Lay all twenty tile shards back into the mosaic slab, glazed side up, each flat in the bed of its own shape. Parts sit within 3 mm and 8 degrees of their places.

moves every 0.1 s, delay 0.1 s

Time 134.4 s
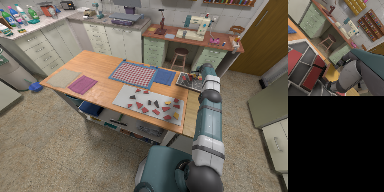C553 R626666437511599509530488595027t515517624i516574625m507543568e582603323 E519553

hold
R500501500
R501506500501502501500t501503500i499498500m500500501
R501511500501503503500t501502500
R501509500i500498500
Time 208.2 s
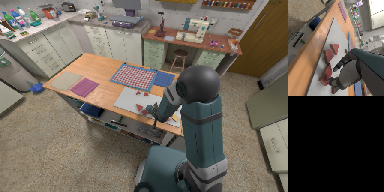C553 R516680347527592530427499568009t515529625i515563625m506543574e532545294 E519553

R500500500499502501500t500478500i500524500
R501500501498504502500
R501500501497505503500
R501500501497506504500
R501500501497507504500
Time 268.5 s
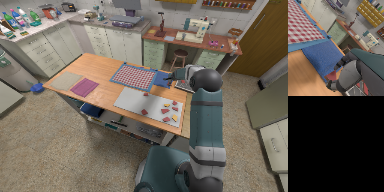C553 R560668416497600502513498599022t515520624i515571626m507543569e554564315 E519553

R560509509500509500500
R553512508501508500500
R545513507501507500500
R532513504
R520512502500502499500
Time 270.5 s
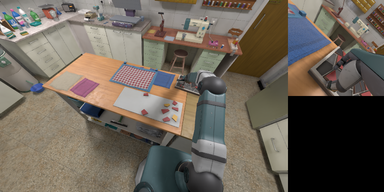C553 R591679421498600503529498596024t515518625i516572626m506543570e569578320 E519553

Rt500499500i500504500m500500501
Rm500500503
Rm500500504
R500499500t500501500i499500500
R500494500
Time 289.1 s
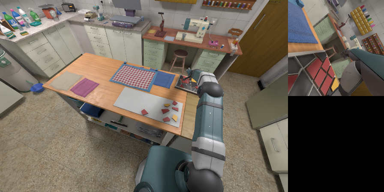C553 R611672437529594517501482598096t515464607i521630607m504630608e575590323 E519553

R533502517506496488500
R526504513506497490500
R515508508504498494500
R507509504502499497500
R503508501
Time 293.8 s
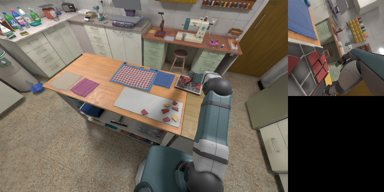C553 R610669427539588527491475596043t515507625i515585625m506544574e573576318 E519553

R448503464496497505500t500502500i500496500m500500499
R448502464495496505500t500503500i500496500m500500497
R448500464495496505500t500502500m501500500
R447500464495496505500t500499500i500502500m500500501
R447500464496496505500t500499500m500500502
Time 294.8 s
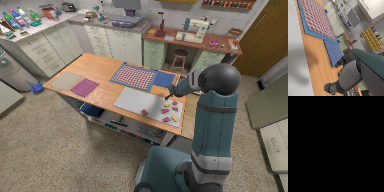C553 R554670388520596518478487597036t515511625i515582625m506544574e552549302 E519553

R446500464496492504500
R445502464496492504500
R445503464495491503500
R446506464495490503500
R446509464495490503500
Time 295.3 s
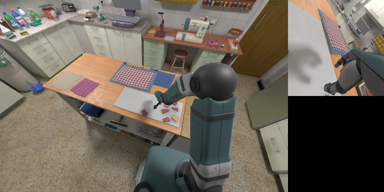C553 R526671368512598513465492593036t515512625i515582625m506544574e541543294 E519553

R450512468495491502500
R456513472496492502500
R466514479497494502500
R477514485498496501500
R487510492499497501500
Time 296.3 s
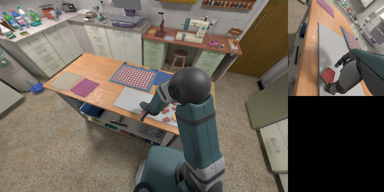C553 R499680350506600506449498586036t515512625i515582625m506544574e527546294 E519553

R499514501
R500510501t500504500i500495500
R500503500500500500500t500504500i500495500
Rt500504500i500495500
Rt500504500i500495500
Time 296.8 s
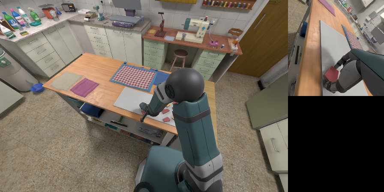C553 R499684350506600506449498586028t515517625i515576625m506544574e526549297 E519553

Rt500501500i500498500
R500500501500501500500t500503499i500496499m500500498
R501500502498506503500m500500497
R503500504496512507500t500506499i500495499m500500497
R504500505495518511500m500500497
R505500506495522515500m500500497
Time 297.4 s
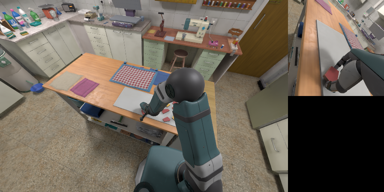C553 R499684351501600503457498590026t515518624i515573625m506544571e527549297 E519553

R505500506496525517500t500505500
R506501505497525519500
R505501502499524520500
R505501499501523521500
R505502498503522523500
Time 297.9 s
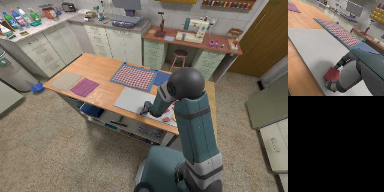C553 R500684353473596501496498600026t515518625i515573625m506544569e528551300 E519553

R505503498504521524500
R504503498506518523500
R503503497507514521500
R502503498507510517500
R502502499505507512500
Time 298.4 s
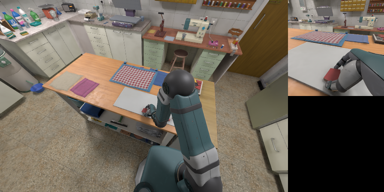C553 R501684353438574526537498593025t515518625i515573625m506544569e527560308 E519553

R501501499503503506500
R500501499501501502500
R500500500
hold
hold
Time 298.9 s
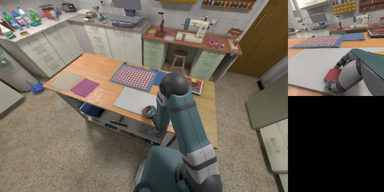C553 R501684353432565534543498590025t515518625i515573625m506544569e526565312 E519553

hold
Rt500502500i500498500
Rt501500500i500499500
Rt500498500i500502500
Rt500496500i500504500
Rt500496500i500505500
Rm500500501
Rm500500503
Rm500500504
R500495501499499497500t500501500m500500504
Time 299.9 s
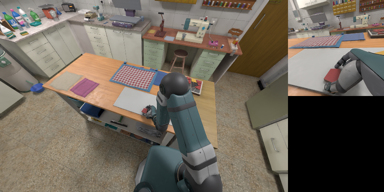C553 R501684353432565534543498590033t515513625i515579625m506544570e526565312 E519553

R499486501497496493500
R498483501494491484500
R496488502492483473500m500500501
R495494503492475467500
R495496503494470466500
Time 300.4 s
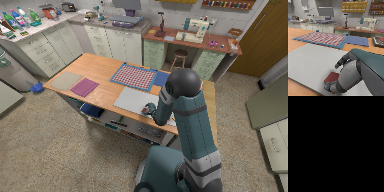C553 R501680353442578523533497594032t515514625i515579625m506544574e529553302 E519553

R495497502498467468500
R495499501503465470500
R495500500507463473500
R495501498510463474500
R496501496514463476500
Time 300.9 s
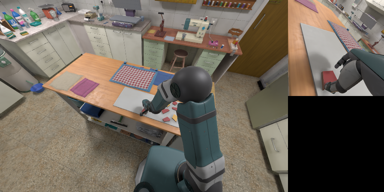C553 R500679353496600502465497594032t515514625i515579625m506544574e529547295 E519553

R496502495518464477500
R497503494521467479500
R498503494523471482500
R499503495522477486500
R500503496518484490500
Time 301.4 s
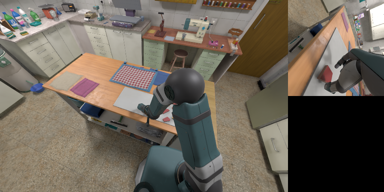C553 R500680353524587543415497553032t515514625i515579625m506544574e525548296 E519553

R500502498511491494500
hold
R500500499501499500500
hold
R501500500500500500500
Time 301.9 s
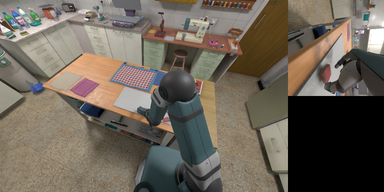C553 R500680352523575562408498538032t515514625i515579625m506544574e522552298 E519553

R501501501499501501500t500505500i501495500
R501502501496503502500
R501505501495503502500t500505500i500495500
R501510501497502501500t500505500i500495500
R500510501t500505500i500495500
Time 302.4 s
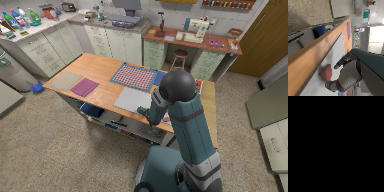C553 R500682352524578558409498541025t515519625i515574625m506544574e522552299 E519553

R500505501t500505500i500495500
Rt500503499i500498500
Rt500504499i500497499m500500498
R500500500497502502500t500506499i500494499m500500497
R500499501492507504500m500500497
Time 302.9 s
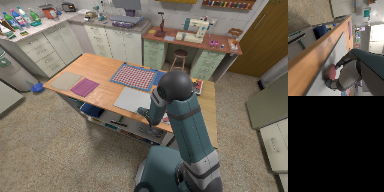C553 R500684353524578557409498542021t515522625i515572626m506544574e521554301 E519553

R501498503487512508500t501505499m500500497
R501498504483518511500
R501498505482522513500
R501498504483524514500
R502499503485526516500i501495499m500500499
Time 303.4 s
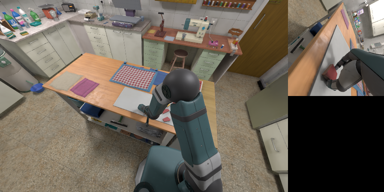C553 R500684353521593530424497564020t515522624i515571625m506544570e525550298 E519553

R503499503487527516500
R504499503489527517500
R504500502492527518500
R504500501494526518500
R504500500495525518500
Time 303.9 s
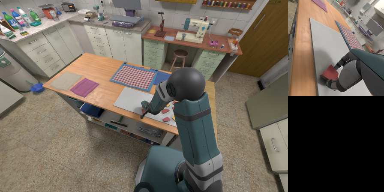C553 R501684353497600502465497594020t515522624i515571625m507544569e528550298 E519553

R504501500497522517500
R504501499499517514500
R503497500500511509500
R501491500
R500487500500501501500
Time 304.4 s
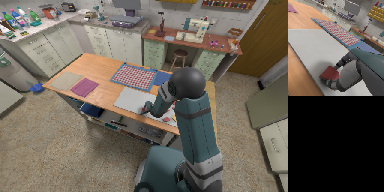C553 R501684353470595503501498600020t515522624i515571625m507544569e529551300 E519553

R500486499
R500489500
R500495500
hold
hold
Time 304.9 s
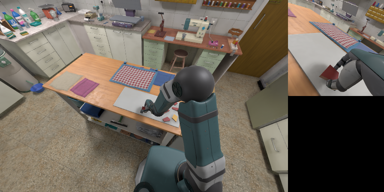C553 R501678353469595503502498600020t515522624i515571625m507544569e530547296 E519553

R509493503500502499500
R520485507500504499500
R535481513501507499500
R548483519502510498500
R557486523502511497500
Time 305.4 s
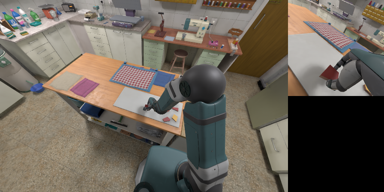C553 R510673357471596505508497600020t515522624i515571625m507544569e536543293 E519553

R562490524501512497500
R564494524501512497500
R565496525501511496500
R566498524501511496500
R566499524502510496500
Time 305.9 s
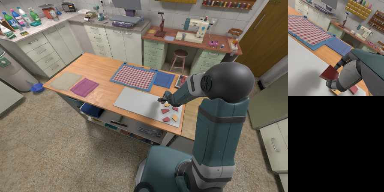C553 R541668369478597513528494596020t515522624i515571625m507544569e549542293 E519553

R566500525501510496500
R566500525501509496500
R566500525501509496500
R566501524501508496500
R566502524501507496500
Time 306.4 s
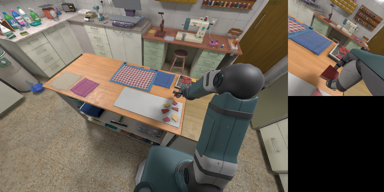C553 R575668383486597518544490589020t515522624i515571625m507544569e562547298 E519553

R565503525501507496500
R565505525500506496500
R563508523500506496500
R557511521501505496500
R549512518501504497500
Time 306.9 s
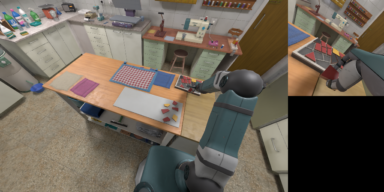C553 R609670396495598519554487583020t515522624i515571625m507544569e576558305 E519553

R536512513
R523511508501501498500
R511507504
R504503501
R501501499500500500500
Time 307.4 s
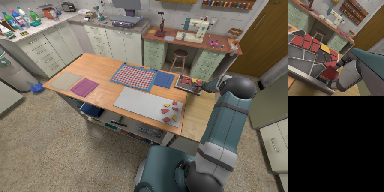C553 R625676402499598519557485581020t515522624i515571625m507544569e583569310 E519553

hold
hold
R500505500t500504500
R501509500500501500500i500496500
R501507500t500503500i500497500m500500501
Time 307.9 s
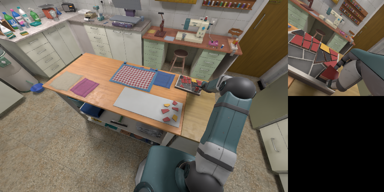C553 R626677403499598519557485581020t515522624i515571625m507544569e583569310 E519553

hold
R500500500m500500502
R500500500500500500500
Rt500502499i500498499
Rt500501500i500499500m500500499
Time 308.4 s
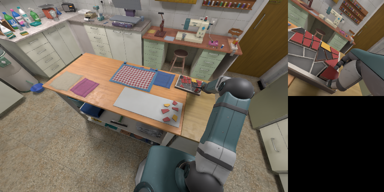C553 R626679402499598519557485580021t515522625i515571626m507544571e584571311 E519553

Rt500499500i500501500
Rt500497500i500503500
R500500501t500495500i500505500
Rt500497500i500504500m500500502
Rt500499500i500502500m500500503
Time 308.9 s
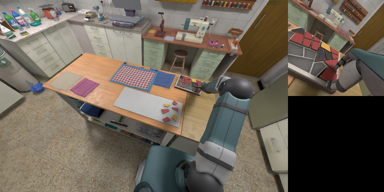C553 R626679403499598520557485581027t515518625i515575626m507544570e584571311 E519553

Rm500500503
R500499499t500501500i500499500m500500503
R500494499
R500489500
R500486500
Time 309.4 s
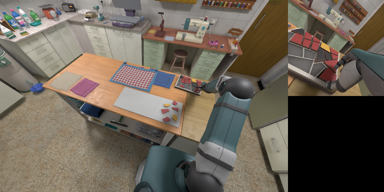C553 R626677402499598520557485580026t515518625i515576626m507543574e584570310 E519553

R500486500
R500491500
hold
hold
hold
R490498495501501502500t500498500i500502500
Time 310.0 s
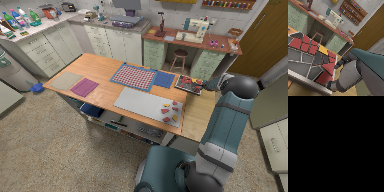C553 R626672403499598520557485581026t515518625i515576626m507543574e583567309 E519553

R480497489501502504500
R468496482502502506500
R458496477502503507500
R452497474503503509500
R448499472503503509500
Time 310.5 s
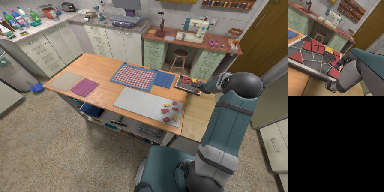C553 R613671395492597523561487578029t515517625i515577626m507543574e577559305 E519553

R447500471503503510500
R446501471503503510500
R446504472503502509500
R449508474503501509500
R456513477502500508500
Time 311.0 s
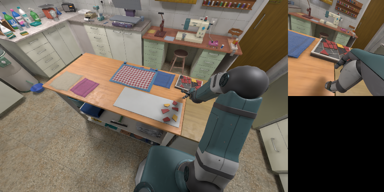C553 R585671380477593530567493574029t515516625i515577626m507543574e567549300 E519553

R464518482502500506500
R475519488501500505500
R485516494501500503500
R493510498
hold
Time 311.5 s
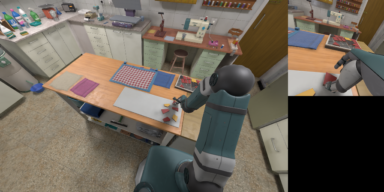C553 R568679371468589533568497573029t515516625i515577626m507543574e562552303 E519553

hold
hold
R499507500t500506500i500494500
R498514499
R499511499t500506500i500494500
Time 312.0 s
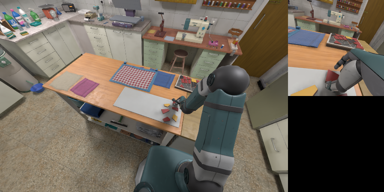C553 R567681371467588533568497573027t515518625i515576626m507543574e562553305 E519553

Rt500505500i500493500
Rt500505500i500493500
Rt500501499i501498499
Rt500505499i501495499m500500499
Rm500500497
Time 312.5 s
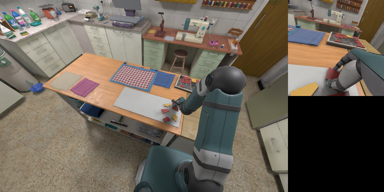C553 R567684371467588533568497574019t516522625i515569626m507543574e562555307 E519553

hold
Rm500500497
R499500501497496497500
R498499500494491493500m500500497
R497499500492485488500
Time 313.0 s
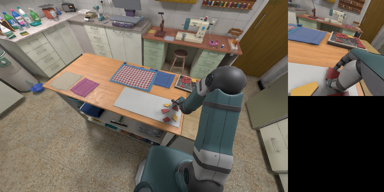C553 R567684371469590529565498576018t516523625i515569626m507544570e562555307 E519553

R496499499490480485500
R496499499490478483500
R495499499492476483500
R495499500494476482500
R496500501496475482500
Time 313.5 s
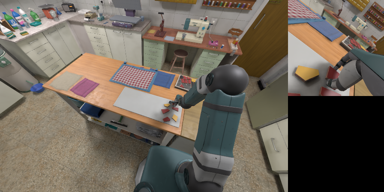C553 R565684370491599506529497596018t516523625i515569626m507544568e560552304 E519553

R497500500498475482500
R497500500499476482500
R497501499501477482500
R497501499502479483500
R497501499502483486500
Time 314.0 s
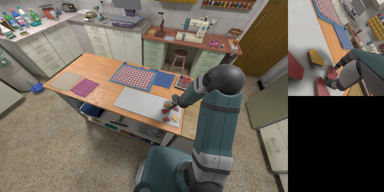C553 R565684370523597507484497599018t516523625i515569626m507544568e557552304 E519553

R498500499502488490500
R499494499502494495500
R499488499501498498500
R500486500
R500488500
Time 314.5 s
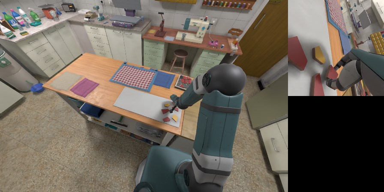C553 R565681369534593514468497595018t516523625i515569626m507544568e556550303 E519553

R500493500
R500497500
hold
hold
R505491505500502501500
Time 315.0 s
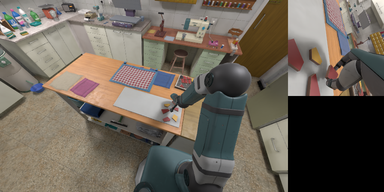C553 R565678369534593514468497595018t516523625i515569626m507544568e556548300 E519553

R511482513501504501500
R521478524502507502500
R530480534503510504500
R538486542503512504500
R541493546504512504500
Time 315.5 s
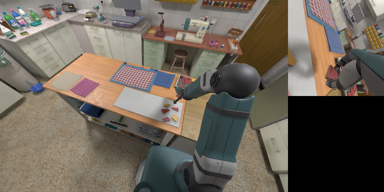C553 R575669382531594513481493598018t516523625i515569626m507544568e559547298 E519553

R543497548505512504500
R543500548505511505500
R543502547505511504500
R542505545506510504500
R537510540505509504500
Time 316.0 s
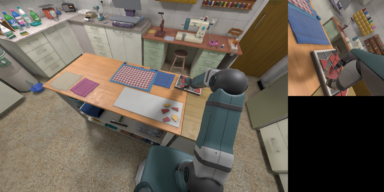C553 R598668407525596514503485599018t516523625i515569626m507544568e568559309 E519553

R530514534505507503500
R521515523504505502500
R513514513
R506509506502501500500
hold
